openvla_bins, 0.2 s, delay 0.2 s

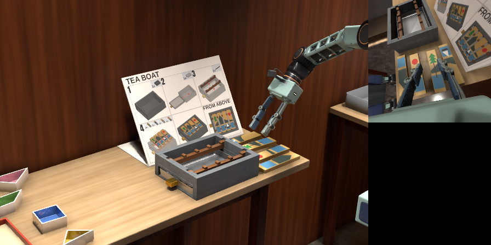R 262 14 2099, -55 83 -4, -57 -34 75, 49. Base. Camera 943, 1 -91 -40

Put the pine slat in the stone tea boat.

129 131 129 128 128 128 90 128 128 128
